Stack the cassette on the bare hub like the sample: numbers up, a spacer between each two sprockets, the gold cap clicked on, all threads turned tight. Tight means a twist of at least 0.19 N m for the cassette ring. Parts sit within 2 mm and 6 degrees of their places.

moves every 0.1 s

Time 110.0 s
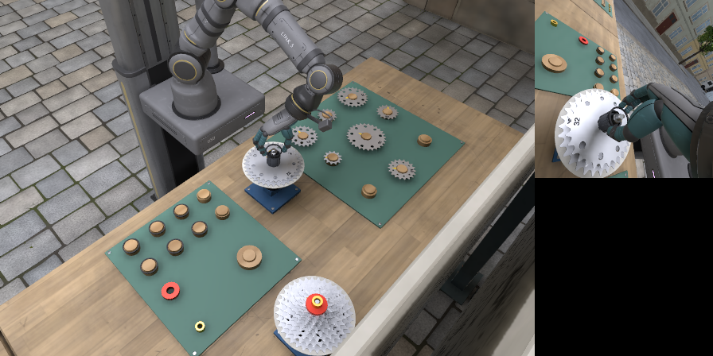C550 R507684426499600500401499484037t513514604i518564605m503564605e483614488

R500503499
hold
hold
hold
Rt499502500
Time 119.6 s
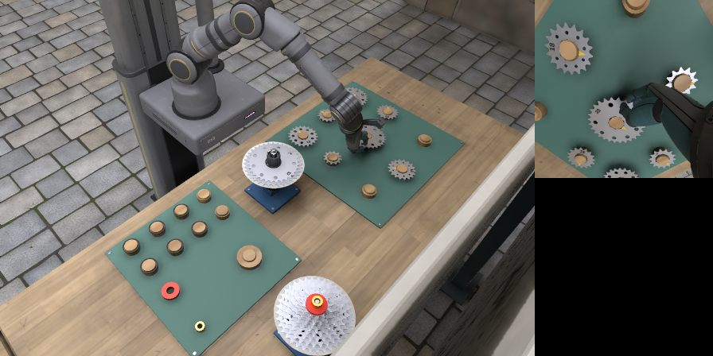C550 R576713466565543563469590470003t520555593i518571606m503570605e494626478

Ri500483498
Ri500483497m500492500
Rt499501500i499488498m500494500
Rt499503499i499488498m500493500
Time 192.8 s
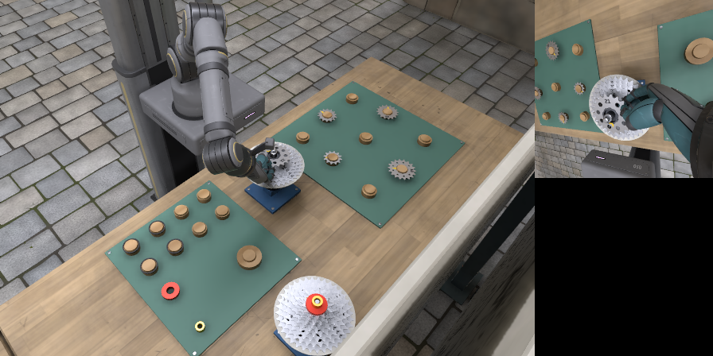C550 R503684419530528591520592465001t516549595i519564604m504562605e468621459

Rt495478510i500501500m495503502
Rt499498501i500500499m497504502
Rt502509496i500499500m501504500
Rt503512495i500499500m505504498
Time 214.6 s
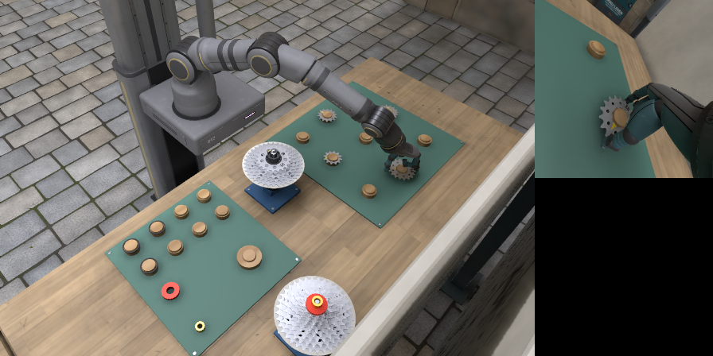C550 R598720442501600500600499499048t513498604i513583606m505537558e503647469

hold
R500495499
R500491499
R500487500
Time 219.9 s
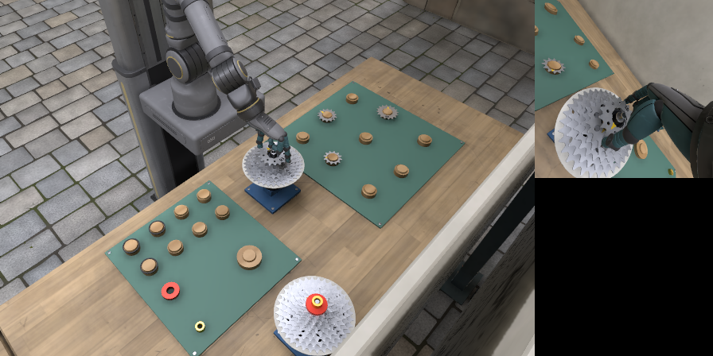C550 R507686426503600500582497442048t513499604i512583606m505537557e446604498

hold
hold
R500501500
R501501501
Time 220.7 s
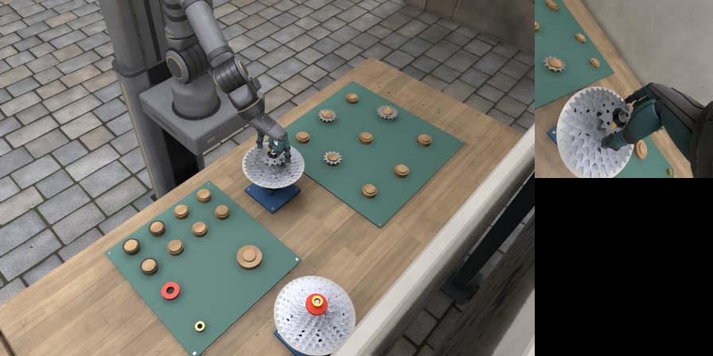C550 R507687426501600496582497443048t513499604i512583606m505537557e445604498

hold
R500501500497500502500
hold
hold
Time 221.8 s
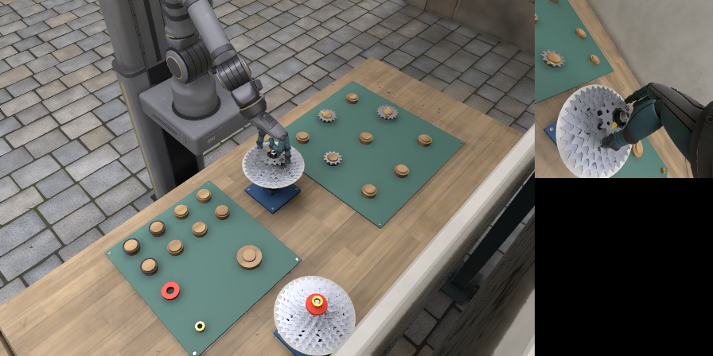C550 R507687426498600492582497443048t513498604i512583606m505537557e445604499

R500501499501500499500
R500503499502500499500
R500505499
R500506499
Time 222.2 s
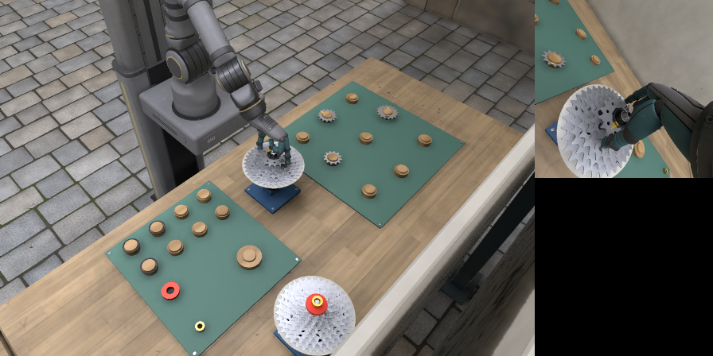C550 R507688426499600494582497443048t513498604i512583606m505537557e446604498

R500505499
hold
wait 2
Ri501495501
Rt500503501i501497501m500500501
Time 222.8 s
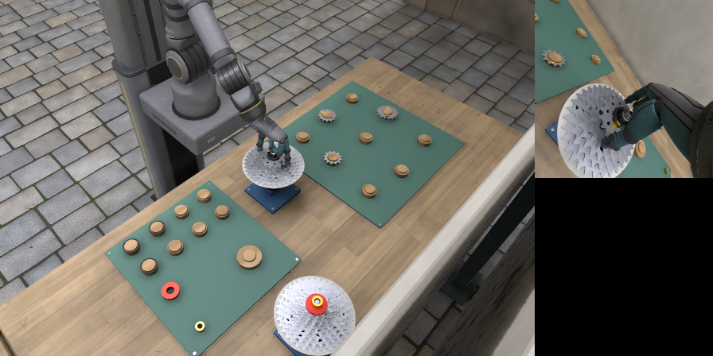C550 R507689426499600494582497443048t513498604i513582606m505537556e446604498

Rt500499501i500501500m500500502
Rt500495500i500504499m500499503
Rt500492498i500506498m500499504
hold
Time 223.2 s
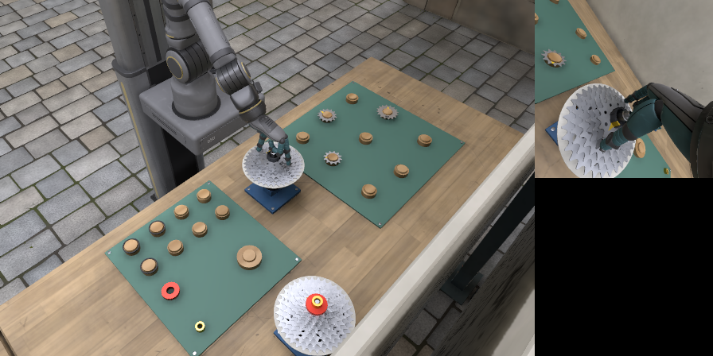C550 R507689426499600493582497443052t512495605i513585605m505536557e446604498

hold
Rm500500504
Rt500499500m500501504
hold
Rm500501505
Rm500501505
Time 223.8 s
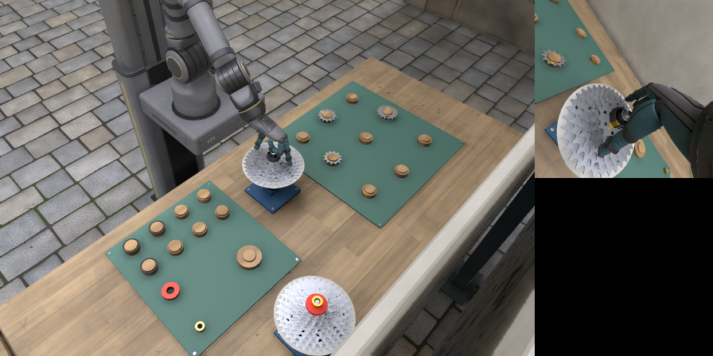C550 R506689426499600493582497443059t512489603i513587604m505536560e446604498

Rm500501506
Rm500502506
hold
Rm500503506
hold
Rm500502506
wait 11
R499498499501499500500t500508501i499496501m499501502
R494492496t501511498i500491498m500500501
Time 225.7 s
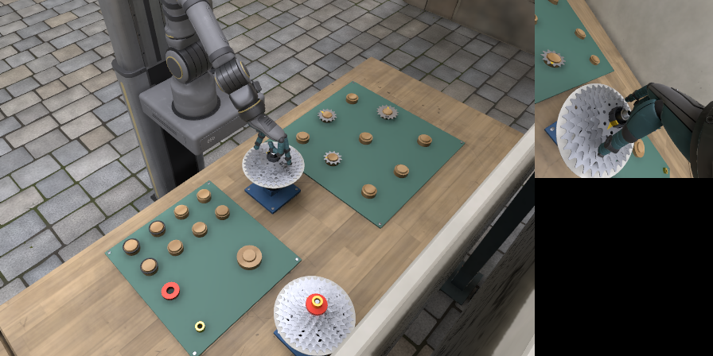C550 R506688426500600493582496443058t513491604i513587605m505537563e446604498

R483489491501498500500t500514492i500488492
R469488484501497500500t500513487i500490489m500500499
R455494479501495500500t500509491i500493491m500500499
R446500474501493500500t500507499i500494499m500500498
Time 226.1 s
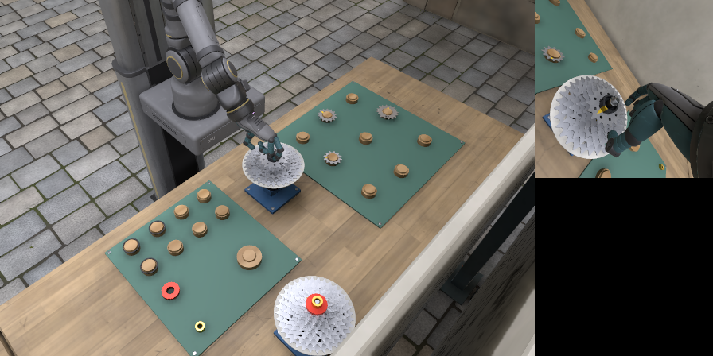C550 R498685422500600495584497445034t513508594i513572596m505537563e443604499

R441506472501492500500t500500499i500499498m500500499
R439511470501492500500t500501498i500499499
R439515470501492501500t500508498i501491497m500500499
R439517470501492501500t500498499i500501498m500500501
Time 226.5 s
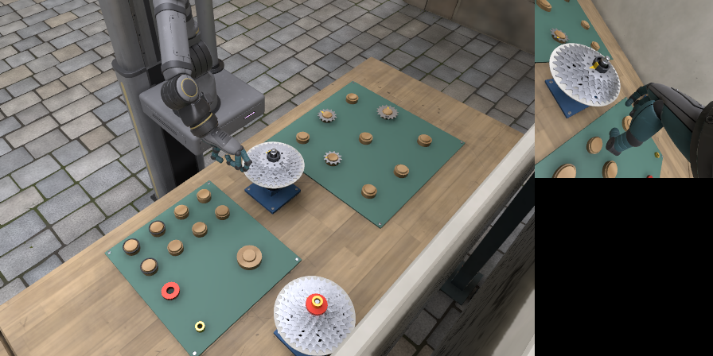C550 R481687415501600496588497452031t513510593i513570595m505537562e447604493

R439520471501492501500t500500499i500500499e536510450
R439522471501492500500t500506498i500496499m500500499e534517442
R441524471501492500500t500500499i500500499m500499500
R442527472501492501500t500505499i501494498m500500498
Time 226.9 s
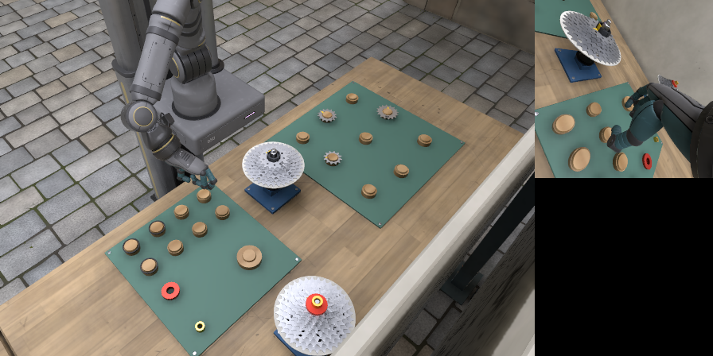C550 R459695404501600498592498461023t513515592i513565593m505537561e457608475

R443530473501492501500t500494499i500505498m500500501
R446533475501492501500
R454534479501493500500
R463533483501494500500
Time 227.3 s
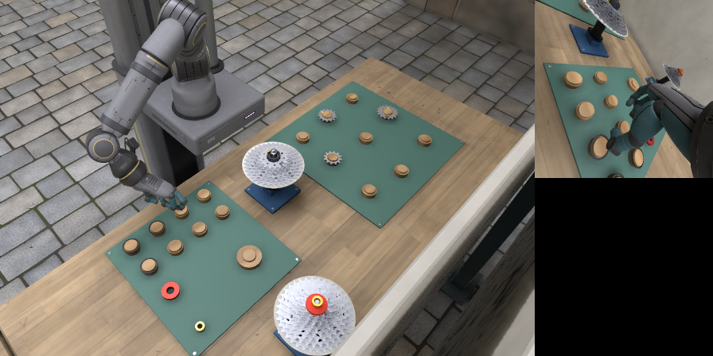C550 R441705396500600499595500470030t513510591i513569591m505537562e456620455

R476529489
R485523493t499500500
R494514497
R498507499
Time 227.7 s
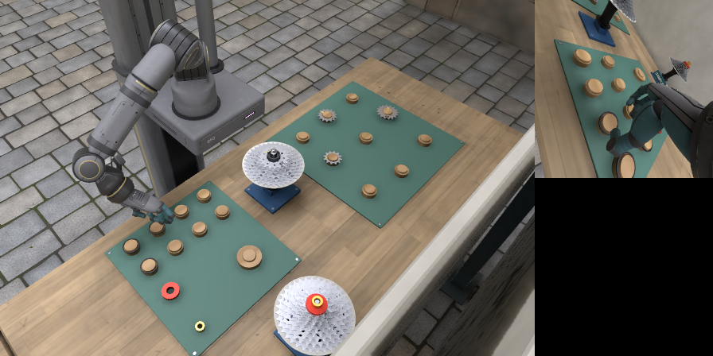C550 R434713393500600500596500473031t513509591i513569591m505537562e452627448

hold
hold
hold
hold
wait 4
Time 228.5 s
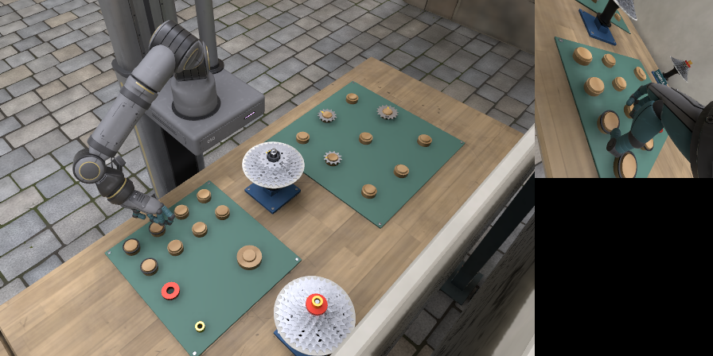C550 R434714393500600500596500473031t513509591i513569591m505537562e452627448

R499505500
R499509500
R499514501
R500515501
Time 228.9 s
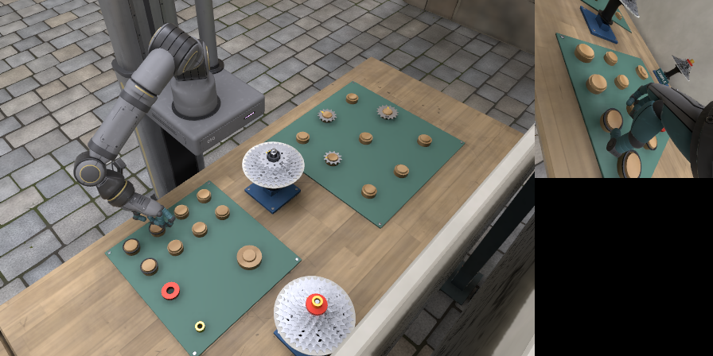C550 R434717393500600500596500473031t513509591i513569591m505537562e452628447

R500516501
R500514500e501509493
R500509500
R500505500
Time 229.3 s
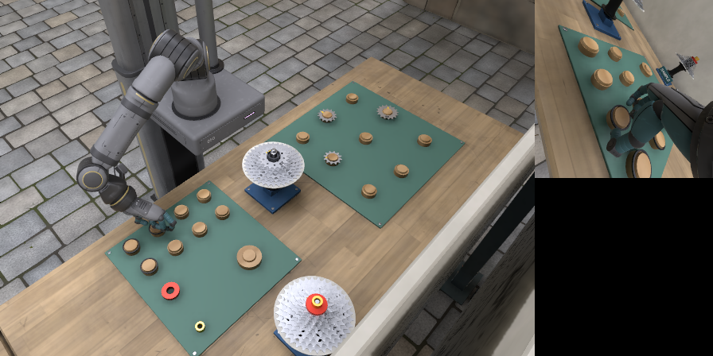C550 R434721393500600500596500473031t513509591i513569591m505537562e452631445

hold
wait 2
Rt501503500i500497501
Rt501505500i501492501
Ri500495500
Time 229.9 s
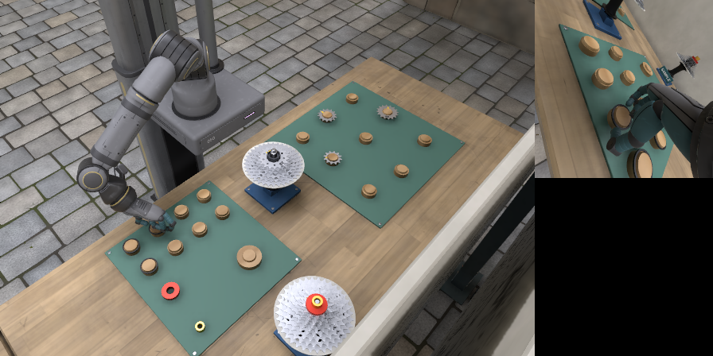C550 R434721393500600500596500473028t513511591i513567592m505537562e452631445

Rt500505500i500495500
Rt500504500i500496500
hold
Rt500499499i500498499
Rt500501499i500497498m500500498
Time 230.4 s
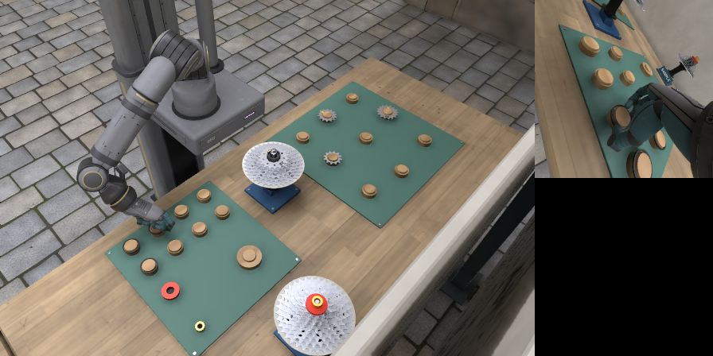C550 R434721393500600500596500473022t513515591i513563592m505537562e452631445

Rm500500497
Ri500496499
Rt500502500m500500497
Rm500500497
hold
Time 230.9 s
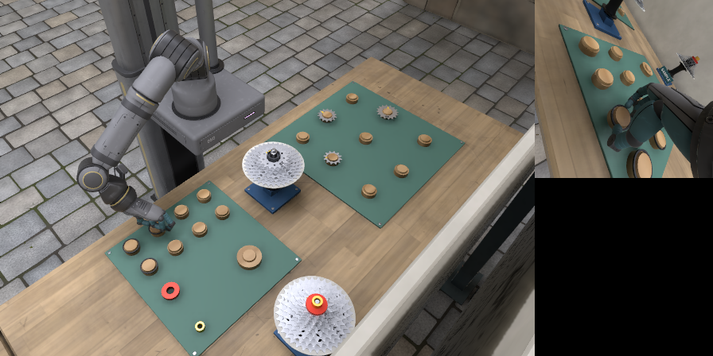C550 R434721393500600500596500473022t513515591i514563592m505537558e452631445

Rm500500498
hold
R500498500
R500494500
R500490500
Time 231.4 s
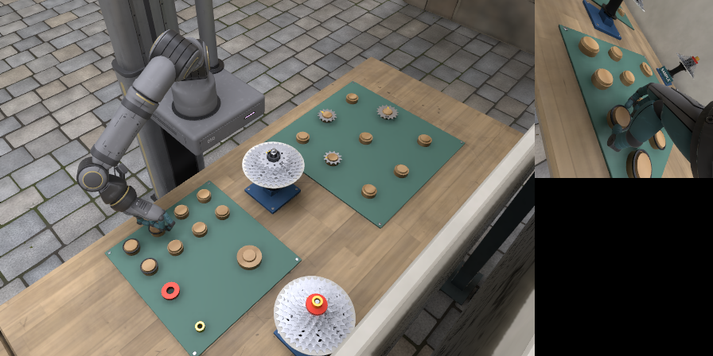C550 R434721393500600500596500473022t513515591i514563592m505537556e452631445

R500487500
R501484500
R503479501
R509472503
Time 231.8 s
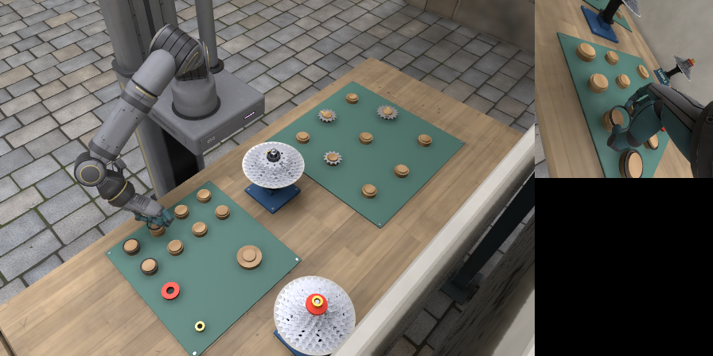C550 R434716393500600500596500472022t513515591i514562592m505537556e452628447

R517464507
R527458512
R537455517
R546456521e515467546
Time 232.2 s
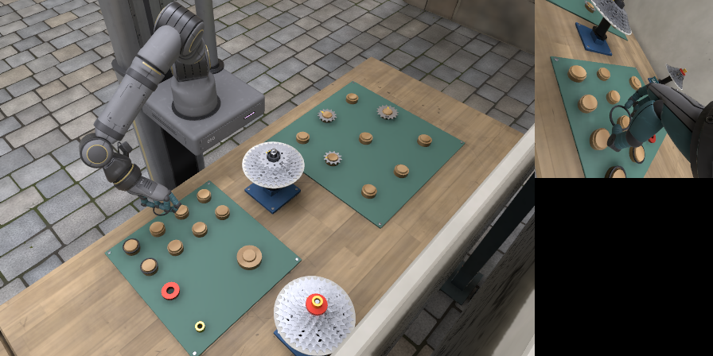C550 R441703397500600500596500472022t513515591i514562592m505537556e456619456

R551459523
R555463524
R556467525
R557470526
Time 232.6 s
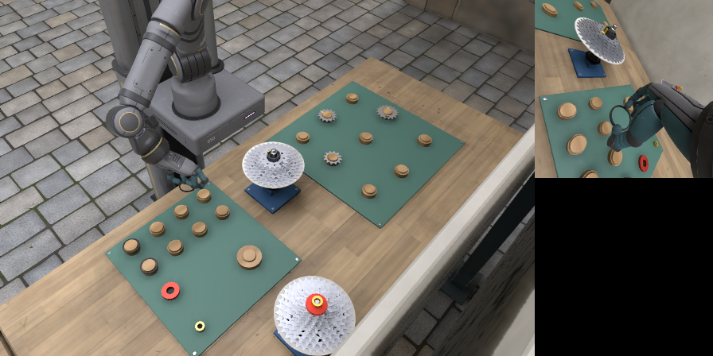C550 R458690404500600500596500472022t513515591i514562592m505537556e458609474

R558473527
R560475527
R561478527
R562481527
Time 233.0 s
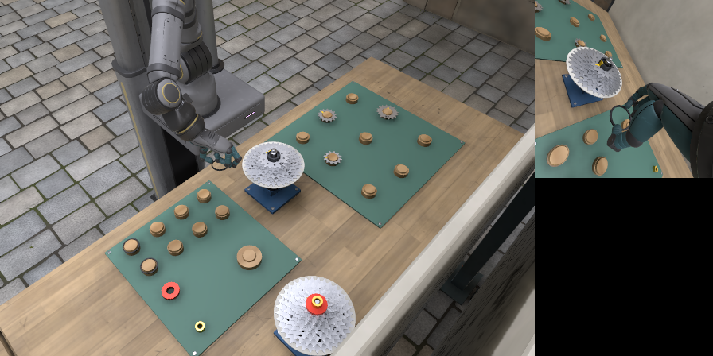C550 R475683412500600500596500472022t513515591i514562592m505537556e450604489

R562484528
R560489527
R556496525
R547504520
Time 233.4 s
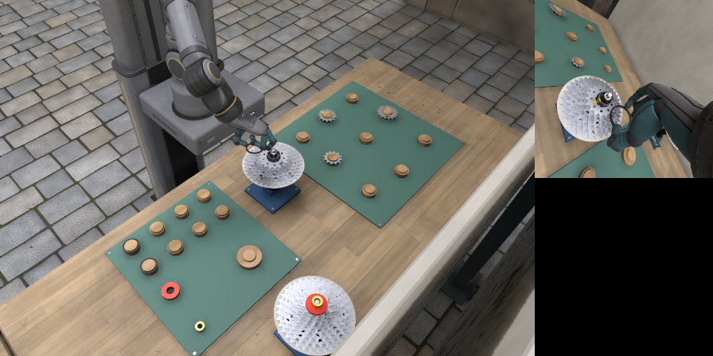C550 R495678421500600500596500472022t513515591i514562592m505537556e445604494

R534512515
R521517509
R510518504
R504517501
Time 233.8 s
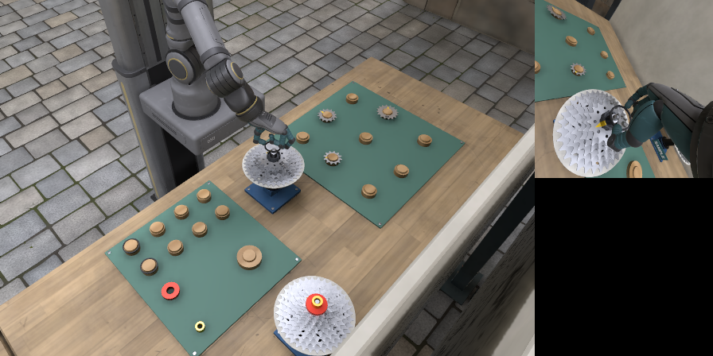C550 R507683426500600500596500473022t513515591i514562592m505537556e448604493

R500516500
R500513499
R500508499
hold
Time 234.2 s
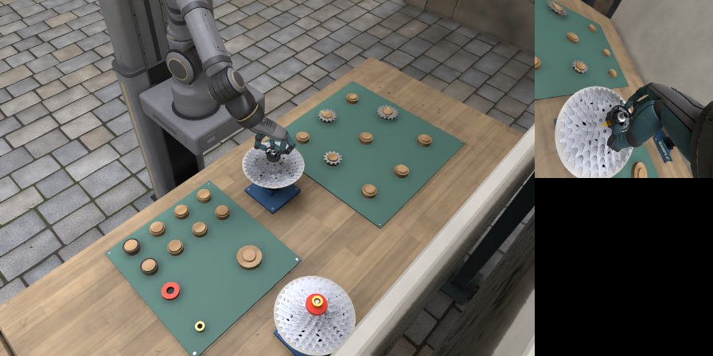C550 R507687426500600500596500473022t513515591i514562592m505537556e450604492

hold
hold
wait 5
R500500499502500500500
R500500499503500499500
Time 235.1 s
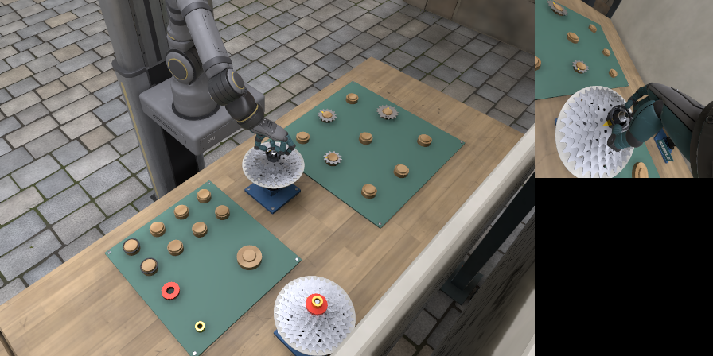C550 R507687426500600501596500473022t513515591i514562592m505537556e450604492

R500500499505500499500
R500500499505500498500
R500500498506500498500
R500500498506500498500
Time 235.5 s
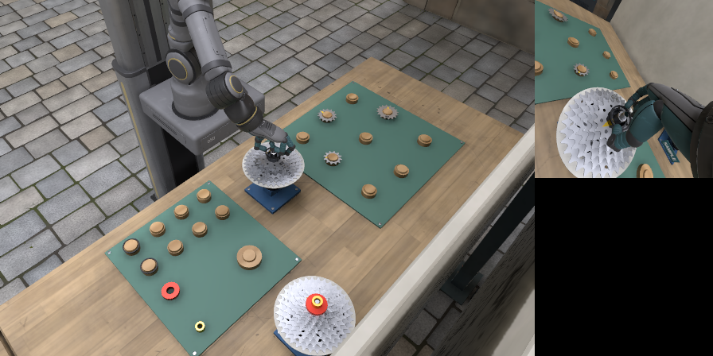C550 R507687426502600507596500473022t513515591i514562592m505537556e452604491

R500500499506500499500
R500500499505500499500
hold
hold
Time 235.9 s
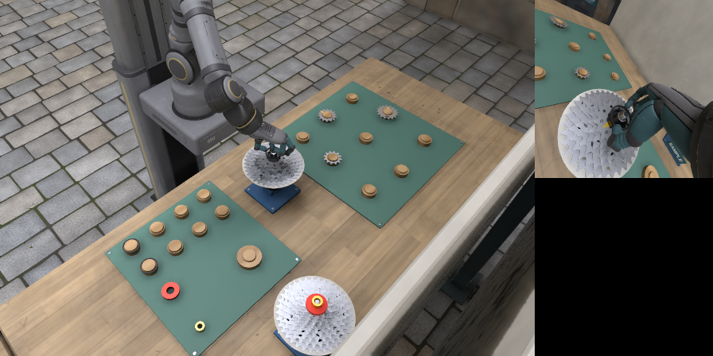C550 R507687426503599512596500473022t513515591i514562592m505537556e454605489

hold
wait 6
R501500499502500506500
R502500499504500511500
R502501499504500512500
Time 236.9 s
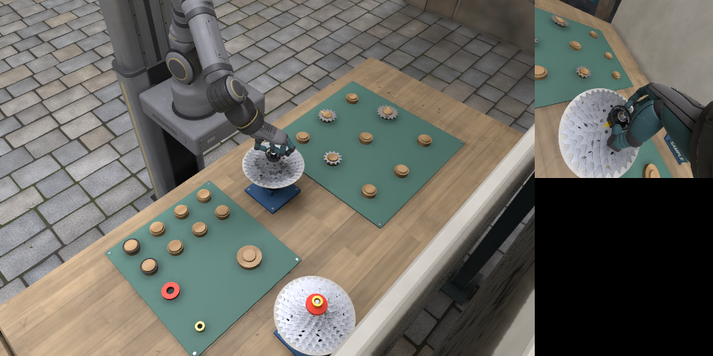C550 R507688426499599514596505473022t513515591i514562592m505537556e456605488

R501502500503500508500
R500502500502500504500
R499502500
R499502500500500499500
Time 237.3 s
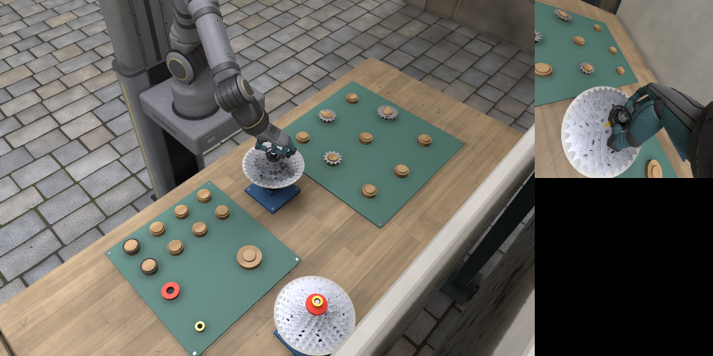C550 R507688426492598516595513473022t513515591i514562592m505537556e458605487

R499502500499500496500
R499503499497500492500
R499504499497500489500
R499504499497500491500
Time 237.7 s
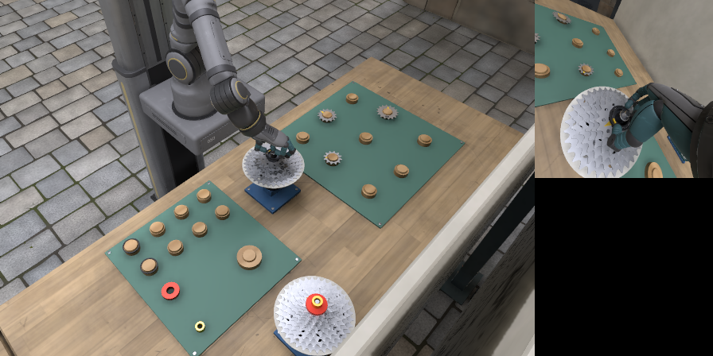C550 R507689426497599515596507473022t513515591i514562592m505537556e457605488

hold
hold
hold
hold
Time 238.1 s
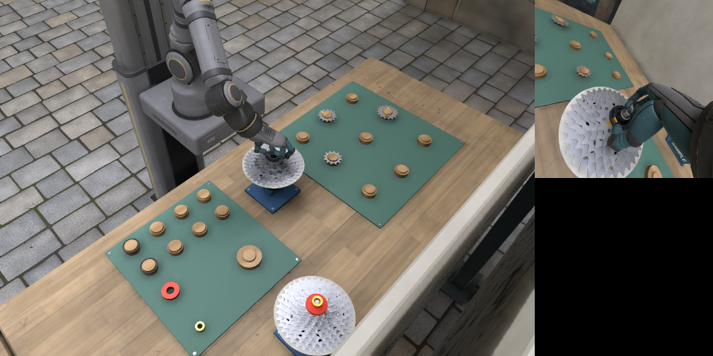C550 R507690426503599513596501473022t513515591i514562592m505537556e456605488

Ri501498500
Rt500501500i500499500
Rt500499500i500501500
Rt500498500
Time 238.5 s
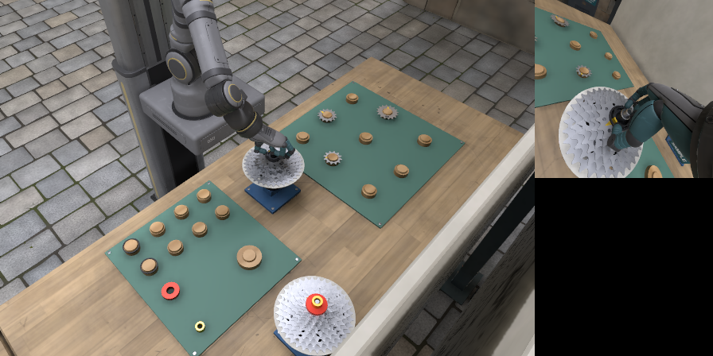C550 R507690426503599513596501473022t513514591i514563592m505537556e456605488

Rt499497500i499503500
Rt499494501i499507500m500500503
Rm500500504
Rt500497500m500500505
